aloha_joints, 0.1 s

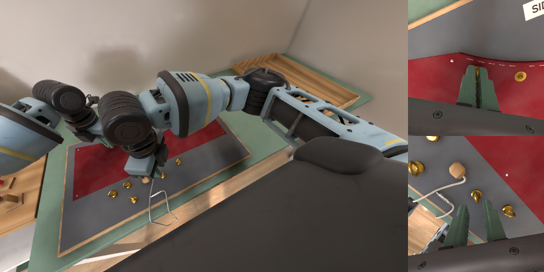R joints 113 13 -81 109 83 -99 37, 408 8 74, -1 0 -100, 85 -53 0, 21. L joints 108 24 -74 77 74 -95 15, 606 143 35, 2 -1 -100, -57 -82 -1, 4. Torso joints 317. Base. Camera 205 -34 449, 53 -28 -80, -46 -89 0
[1.886, 0.418, -1.293, 1.342, 1.292, -1.664, 0.270, 0.04, 1.972, 0.222, -1.421, 1.894, 1.454, -1.732, 0.638, 0.20, 0.317, 0.000, 0.000, 0.000]

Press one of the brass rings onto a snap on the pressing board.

[1.867, 0.411, -1.307, 1.324, 1.279, -1.643, 0.263, 0.00, 1.972, 0.222, -1.420, 1.886, 1.455, -1.732, 0.630, 0.20, 0.316, 0.000, 0.000, 0.000]
